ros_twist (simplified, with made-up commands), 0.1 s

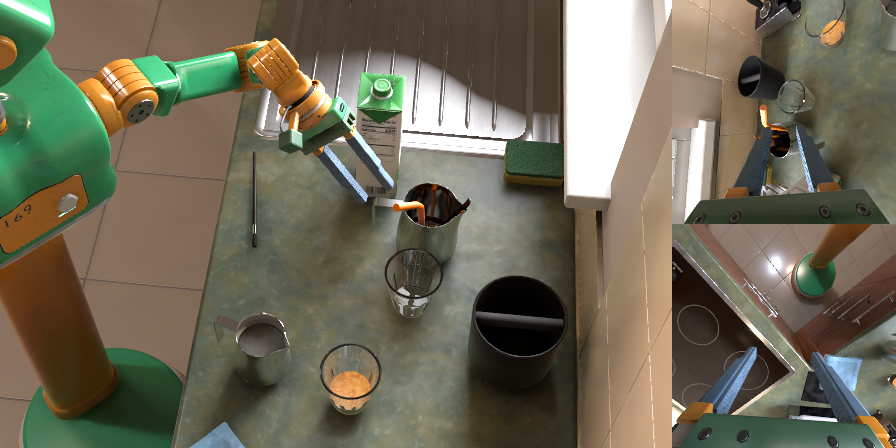R 347 -251 257, 0 0 -100, 0 100 0, 80. L 359 392 186, 66 23 -72, -45 -64 -62, 35. Camera 1039 -220 1472, -43 35 -83, 63 78 0

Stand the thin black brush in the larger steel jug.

right_twist: {linear: {x: 0.000, y: 0.000, z: 0.000}, angular: {x: 0.00, y: 0.00, z: 0.00}}
right_gripper: {position: 0.080}
left_twist: {linear: {x: -0.061, y: -0.044, z: -0.031}, angular: {x: -0.06, y: 0.68, z: 0.13}}
left_gripper: {position: 0.024}
